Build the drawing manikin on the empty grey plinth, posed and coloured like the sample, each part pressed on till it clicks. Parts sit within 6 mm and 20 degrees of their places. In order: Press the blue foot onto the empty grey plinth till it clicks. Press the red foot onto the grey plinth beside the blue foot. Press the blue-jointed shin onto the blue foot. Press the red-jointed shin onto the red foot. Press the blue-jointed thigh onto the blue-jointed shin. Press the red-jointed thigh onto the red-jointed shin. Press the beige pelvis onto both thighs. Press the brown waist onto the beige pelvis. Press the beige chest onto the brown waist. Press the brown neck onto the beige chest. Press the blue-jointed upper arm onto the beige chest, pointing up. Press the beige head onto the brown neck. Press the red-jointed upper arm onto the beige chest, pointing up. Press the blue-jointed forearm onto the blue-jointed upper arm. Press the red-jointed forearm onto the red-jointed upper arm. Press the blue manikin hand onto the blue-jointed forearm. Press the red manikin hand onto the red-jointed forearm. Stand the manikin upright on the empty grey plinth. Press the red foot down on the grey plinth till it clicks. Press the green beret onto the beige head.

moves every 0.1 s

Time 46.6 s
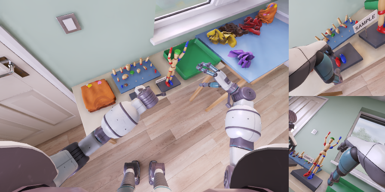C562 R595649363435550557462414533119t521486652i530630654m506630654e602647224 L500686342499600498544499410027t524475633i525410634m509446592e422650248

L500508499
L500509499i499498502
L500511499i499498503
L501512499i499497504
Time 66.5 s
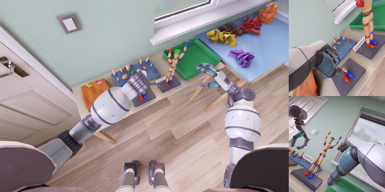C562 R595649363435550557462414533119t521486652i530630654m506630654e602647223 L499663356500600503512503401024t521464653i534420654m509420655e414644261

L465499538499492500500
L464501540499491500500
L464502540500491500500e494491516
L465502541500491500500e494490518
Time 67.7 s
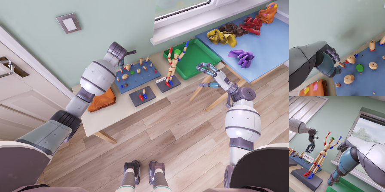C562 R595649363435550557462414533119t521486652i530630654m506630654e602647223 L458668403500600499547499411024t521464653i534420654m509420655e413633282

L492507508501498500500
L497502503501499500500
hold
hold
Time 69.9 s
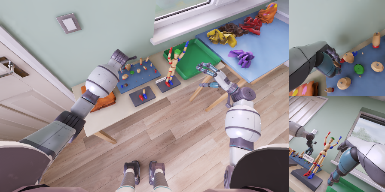C562 R595649363435550557462414533119t521486652i530630654m506630654e602647223 L458682406500600500548500412023t521464653i534420654m509420655e417635281

Lt500495500m500505500
Lt500495500i500505500m500505500
Lt500496500i500505500m500505500
Lt500496500i500504500
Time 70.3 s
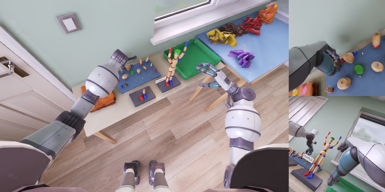C562 R595649363435550557462414533119t521486652i530630654m506630654e602647223 L458682406500600500548500412012t522458653i534425654m509426655e417635281

Lt501490497i499505499m500505498
Lt502477491i498510496m499511494
Lt503472489i497513495m499513493
Lt502478491i497511495m499512494
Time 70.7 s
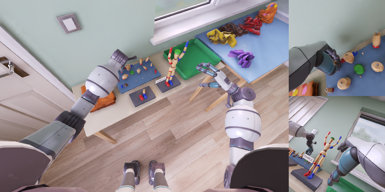C562 R595649363435550557462414533119t521486652i530630654m506630654e602647223 L458683406500600500548500412004t523453652i534429654m509428654e417635281

Lt501480492m499513494
Lt500486495i498508497m499510496
L500499500t500489496i499507498m499509496
L500494500
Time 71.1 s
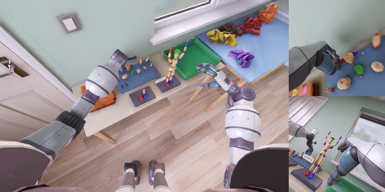C562 R595649363435550557462414533119t521486652i530630654m506630654e602647223 L458682406500600500548500412004t522453652i534428654m508428654e417635281

L500488499
L501479497
L503474492t499489497m500508497e493496501
L508473481
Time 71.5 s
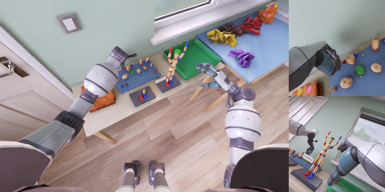C562 R595649363435550557462414533119t521486652i530630654m506630654e602647223 L459675405500600500548500412004t522453652i534429654m508429654e415635281

L514476470t500487496m500508496
L520484459499501500500t500486495i498507498m500509496
L524489453t500485495m500510496
L527496451499501500500e500512476
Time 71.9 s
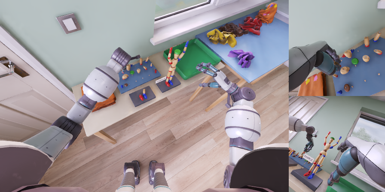C562 R595650363435550557462414533119t521486652i530630654m506630654e602647223 L466667390500600501548500412004t522453652i534429654m508429655e414638273

L529501452499501500500t499488496m500508497e503512477
L531504454t499489497i499505498e506512478
L533507454t499491497m500507497
L534507454499501500500t498492498i499504499m500506497
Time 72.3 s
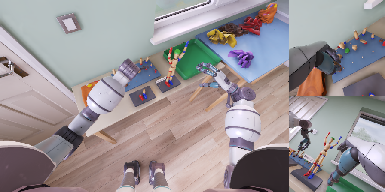C562 R595649363435550557462414533119t521486652i530630654m506630654e602647223 L476668373501600501547500412004t522454653i534429654m508429655e415643264

L533508455t498493498i499503499m500505497
L531507458t498494498e511510480
L526506463t498495498i499502499m500504498
L519505473499501500500t498496498
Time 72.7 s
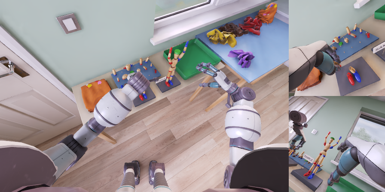C562 R595649363435550557462414533119t521486652i530630654m506630654e602647223 L490671354501600501546500411005t522454653i534429654m509428655e420647255

L512506483t498494498m500505498
L505503493t499491497i499504499m500507497
Lt500487496i499505498m500509496
Lt500486496i499506498
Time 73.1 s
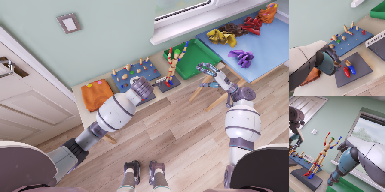C562 R595649363435550557462414533119t521486652i530630654m506630654e602647223 L493672349501600500545500411005t521454652i533430654m509428654e421648252

Lt499487496
Lt499488496i499505498m500508496
Lt499489497m500508497
Lt499490497i499504499m499507497
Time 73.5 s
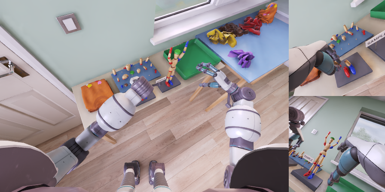C562 R595649363435550557462414533119t521486652i530630654m506630654e602647223 L493672349501600500545500411005t521454653i534430654m509428655e421648252

Lt499491497i499503499
Lt499493497m500506497
L501500500t499494498i499503499
L503501499500500501500
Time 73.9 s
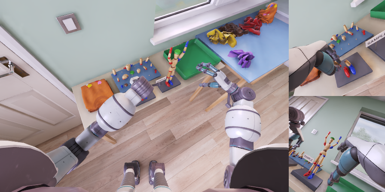C562 R595649363435550557462414533119t521486652i530630654m506630654e602647223 L493672349501600500545499411005t521454653i534430654m509428655e421648252

L505501499t499490497i499504499m499508497
L505502499501500501500t499489497
L505501499
L505502499501500501500t499490497m500507497
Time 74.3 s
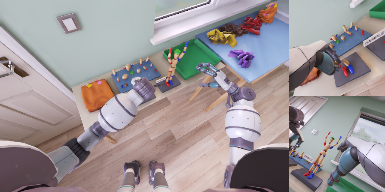C562 R595649363435550557462414533119t521486652i530630654m506630654e602647223 L495673349499600501545501411005t521454653i534430654m508429655e423649252

L505502499t499492497i499503499m500506497
L505503499501500501500t499494498i499502499
L504504499t498495498m500505497
L502504500t498494498
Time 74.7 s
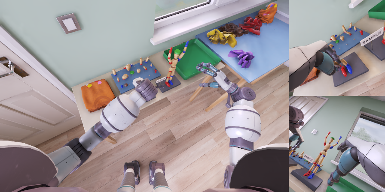C562 R595649363435550557462414533119t521486652i530630654m506630654e602647223 L497674349498600502545502411005t521455653i534430654m508429654e424649252

L501503500t499492497i499503499m500506497
L500503500t500488497i499504499m500508497
L500503500t500487496i499505498m500509496
L500503500t500486496i499506498
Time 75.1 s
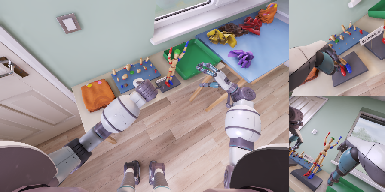C562 R595649363435550557462414533119t521486652i530630654m506630654e602647223 L497675348498600502545502411005t521454653i534430654m509428655e424649252

L500502500t499488496i499505498m500508496
L500503500t499490497i499504499
L500504500t499491497m500507497
L500505500t499492497i499503499
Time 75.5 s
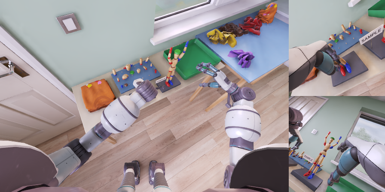C562 R595649363435550557462414533119t521486652i530630654m506630654e602647223 L497677349498600502545502411005t521454653i534430654m509428655e424649251

L500505500t499493498
L500504500t499493498i499502499m500506497e498499502
hold
hold
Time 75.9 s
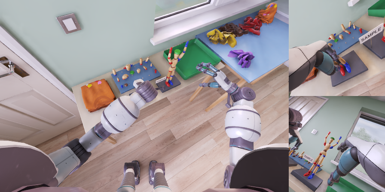C562 R595649363435550557462414533119t521486652i530630654m506630654e602647224 L497678349498600502545503411005t521455653i534430654m509428654e424649252

Lt500488497i499504499m499508497
Lt501481493i498508497m499512495
Lt501480492m499513494
L500504500t501480492i498509497
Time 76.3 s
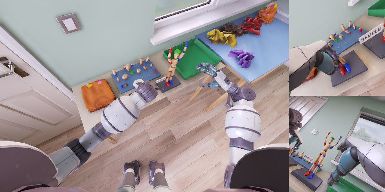C562 R595650363435550557462414533119t521486652i530630654m506630654e602647223 L497678349498600502545503411004t521454652i534430654m509428654e424649252

L500506500
L500508500
L500510500
L500512500
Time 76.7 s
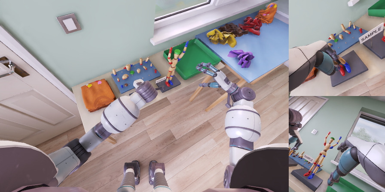C562 R595649363435550557462414533119t521486652i530630654m506630654e602647224 L497678349498600502545503411004t521454652i534431654m509429654e424649252

L500512500t503479492m499512495
L500510499
L500500501
R500500502 L500499501
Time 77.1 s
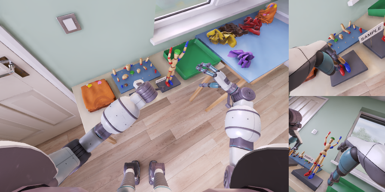C562 R595650363435550557462414533119t521486652i530630654m506630654e602647223 L497678349498600502545503411003t522453652i534431654m508429654e424649251

R500499501
hold
hold
hold
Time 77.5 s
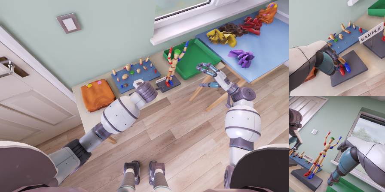C562 R595649363435550557462414533119t521486652i530630654m506630654e602647223 L497678349498600502545503411003t522454652i534431654m508429654e424649251

L500500500t501488496i499505498m500506497
Lt500499500i500501500m500501500
Lt500501500i500499500m500499500
hold
Lt500500499i500499500m500499500
Lt500500499i500499500m500499500
Lt500504500i500495500m500496500
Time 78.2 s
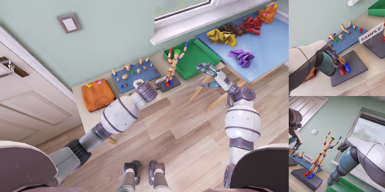C562 R595649363435550557462414533119t521486652i530630654m506630654e602647223 L497678349498600502545502411009t521456652i534428654m508426655e424649251

Lt500510501i500489500m501491500
Lt500511501i499487500m501489500
Lt500507501i500493500m501494500
hold
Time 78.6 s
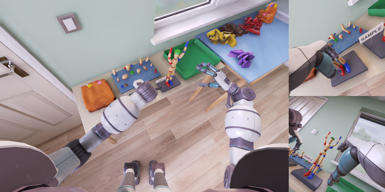C562 R595649363435550557462414533119t521486652i530630654m506630654e602647223 L497678349498600502545502411031t521467653i534416654m509416654e424649251

hold
L500498499m500501500
L500494499
L500486500
L500476500
